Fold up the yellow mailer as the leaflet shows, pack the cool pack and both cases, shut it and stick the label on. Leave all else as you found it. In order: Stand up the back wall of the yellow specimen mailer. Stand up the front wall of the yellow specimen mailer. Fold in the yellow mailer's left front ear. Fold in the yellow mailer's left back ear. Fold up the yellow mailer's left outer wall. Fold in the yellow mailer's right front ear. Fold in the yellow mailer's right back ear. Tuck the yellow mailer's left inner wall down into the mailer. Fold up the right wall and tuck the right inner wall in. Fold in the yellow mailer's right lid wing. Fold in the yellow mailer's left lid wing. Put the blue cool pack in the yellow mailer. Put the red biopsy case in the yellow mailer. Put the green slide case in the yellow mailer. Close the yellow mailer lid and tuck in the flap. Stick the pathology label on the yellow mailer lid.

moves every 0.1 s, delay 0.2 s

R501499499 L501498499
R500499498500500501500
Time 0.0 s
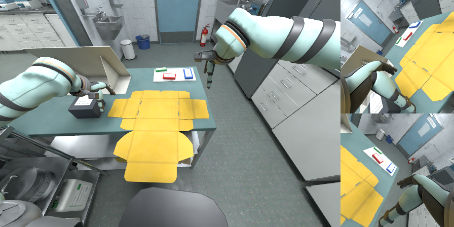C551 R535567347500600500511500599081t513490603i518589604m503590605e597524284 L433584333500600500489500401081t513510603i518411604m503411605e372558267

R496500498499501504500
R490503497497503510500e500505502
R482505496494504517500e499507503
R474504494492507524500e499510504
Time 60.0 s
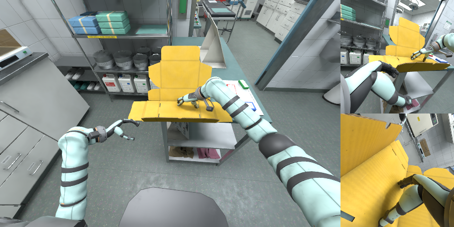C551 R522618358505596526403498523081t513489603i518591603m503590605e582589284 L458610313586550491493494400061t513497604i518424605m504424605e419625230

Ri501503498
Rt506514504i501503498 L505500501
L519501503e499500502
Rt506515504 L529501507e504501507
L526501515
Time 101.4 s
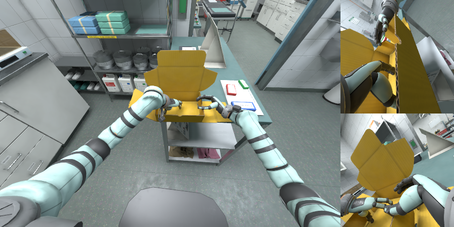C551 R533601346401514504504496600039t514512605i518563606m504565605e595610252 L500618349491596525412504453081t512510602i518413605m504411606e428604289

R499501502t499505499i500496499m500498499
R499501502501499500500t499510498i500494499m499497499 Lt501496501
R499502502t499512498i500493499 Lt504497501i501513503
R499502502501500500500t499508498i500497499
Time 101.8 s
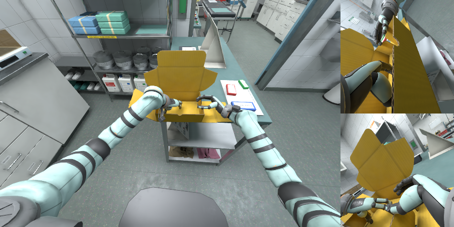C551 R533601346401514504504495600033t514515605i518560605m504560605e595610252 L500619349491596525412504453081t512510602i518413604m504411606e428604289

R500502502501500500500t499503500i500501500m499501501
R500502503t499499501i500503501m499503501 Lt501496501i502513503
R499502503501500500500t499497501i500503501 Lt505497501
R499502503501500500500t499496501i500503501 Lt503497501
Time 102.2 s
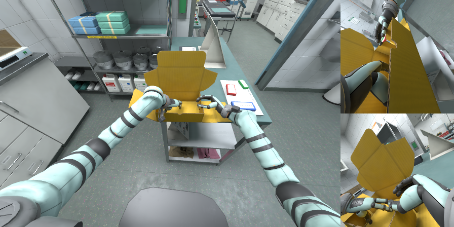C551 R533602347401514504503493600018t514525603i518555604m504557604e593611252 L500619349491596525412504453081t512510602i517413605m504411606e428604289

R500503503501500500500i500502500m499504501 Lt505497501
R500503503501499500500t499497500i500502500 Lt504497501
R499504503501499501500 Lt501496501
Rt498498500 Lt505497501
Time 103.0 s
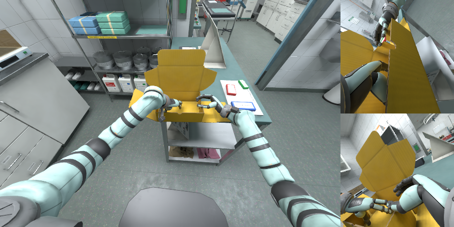C551 R533602348401514504502487599025t515521604i518560605m505557605e591612253 L500619349491596525412504453081t512509602i517413605m504411606e429604290

Lt505497501
hold
Lt504497501
Lt501497500
Lt503497501
Lt505497501
Lt504497501
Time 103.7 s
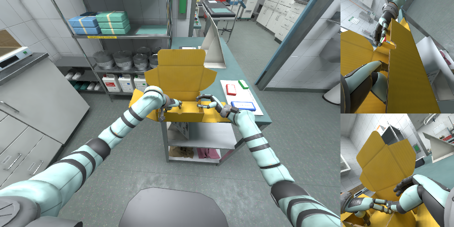C551 R533602348401514504502487599026t516521604i518561605m505557605e591612253 L500619349491596525412504453081t512509602i518413605m504411606e429604290

Lt503497501
Lt501497500
Lt504497501
hold
Lt501496501
Lt505497501
Lt504497501
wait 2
Lt503497501
Lt504497500
Lt503497501
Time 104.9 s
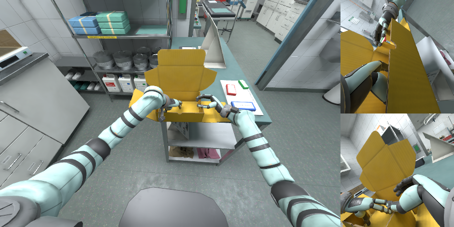C551 R533602348401514504502487599026t516520604i518561605m505557605e591612253 L500619349491596525412504453081t512509602i518413605m504411606e429604290

Lt505497501
Lt504497501
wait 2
Lt503497501
Lt501497501
Lt504497501
hold
Lt501497500
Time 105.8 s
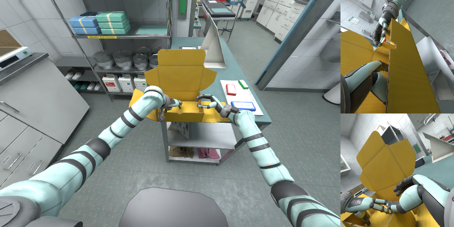C551 R533602348401514504502487599026t516520604i518561605m505557605e591612253 L500619349491596525412504453081t512509602i518413605m504411606e429604290

Lt504497501
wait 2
Lt504497501
L498502499t502491504i501511503m500503500
L497479497t501487503i500512501m500509499
L496454494t500486502i500511500m500511500
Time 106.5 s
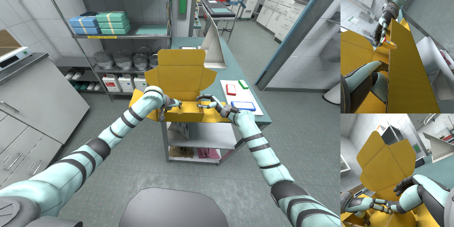C551 R533602348401514504502487599026t516520604i518561605m505557605e591612253 L500618349491596525412503453081t513509602i518413605m504411606e429604290

L493441491499501500500i499505498m500511499
L486443488499502498500t499494499i500505499m500512500e491478515
L469457482499503495500t500493499i500510500m500512500e474489501
L453470477500504492500t500491499i500512500m500512500e457498487
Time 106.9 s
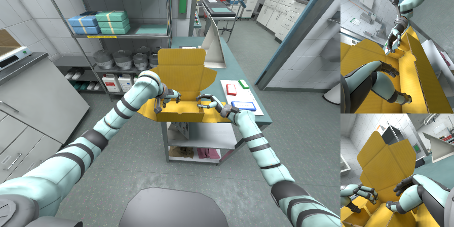C551 R533602348401514504502487599027t516520604i518561605m505557605e591612253 L497599346491597524411503454057t513494605i518427606m504423605e427597295

L445477475499505491500t500490500i500511500m500512500e450503477
L443482476499507489500t500490500i500506500m500505500e452506469
L440491482499509486500t500497500i500504500m500505500e458515458
L438499489499510483500t500497500m500503500e469521452
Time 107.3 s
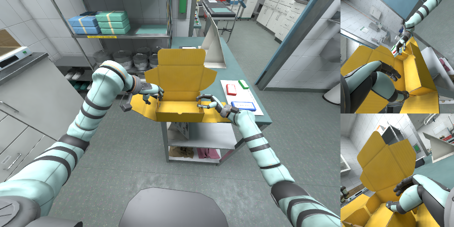C551 R533602348401514504502487599027t516520604i518561605m505557605e591612253 L478586336504597525409514460033t513484605i518439606m504438605e412595291

L439507498499512479500t500492498i500508498m500504499e482523454
L441514504499513478500t502475492i499517494m500509497e492519464
L442518507499513478500t500495499i500503499m500502500e495511476
L447520509500513477500t499507502i500493502m500498501e496504488
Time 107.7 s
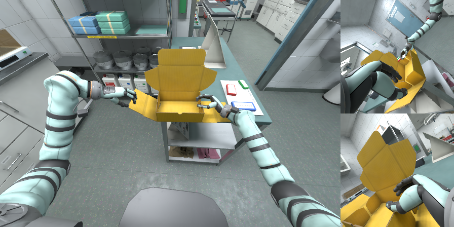C551 R533602348401514504502487599027t516520604i518561605m505558605e591612253 L453587333534592521411539475021t513477604i518446605m504442605e398603272

L462527516500512477500t499513504e504502502
L479535523500511479500e512500517
L497539528500510482500e520498527
L510537526500508486500e523495530
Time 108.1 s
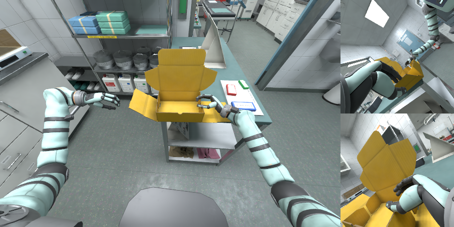C551 R533602348401515504502487599027t516520604i518561605m505558605e591612253 L434597338566574511426567490022t513478604i517443605m504442605e398606267

L510522516500504492500
hold
hold
hold
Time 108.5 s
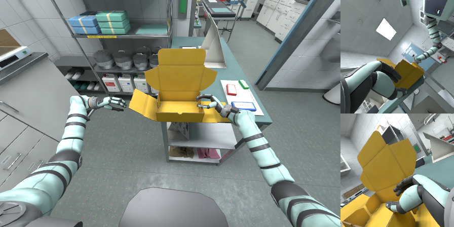C551 R533602348401514504502487599027t516520604i518561605m505557605e591612253 L437609346579561504439579497025t513479605i517442606m504442605e405604277

L521504506500504502500t500503500i500497500m500498500
L539505510500509503500t500508500i500492500m500492500
L535495507500506504500t500514500i500487500m500487500
L524484502500502506500t500517500i500484500m500484500
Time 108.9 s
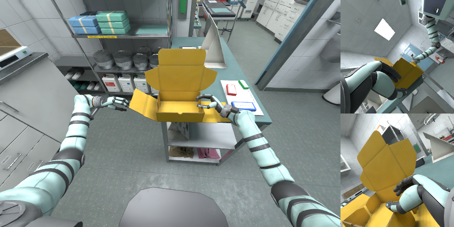C551 R533602348401515504502487599027t516520604i518561605m505558605e591612253 L443610348578563500437578500027t513480605i517441606m504441605e408604279

L521477499500500506500
L522475499500500506500
L525477499m500497500
L528481499
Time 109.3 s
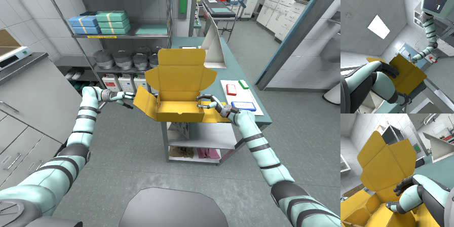C551 R533602348401514504502487599027t516520604i518561605m505558605e591612253 L453603348572569497431572502060t513497605i518424606m504425605e411603283

L531485499m500498500
L533489499e520506504
L534494499
L534500499
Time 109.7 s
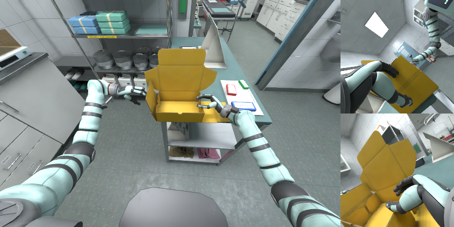C551 R533602348401514504502487599027t516520604i518561605m505558605e591612253 L466596348571571497429571503063t513499605i518424606m504423605e415604284

L532509501
L529516502501500500500i500498500m500501500
L518512502i500498499
L507505501
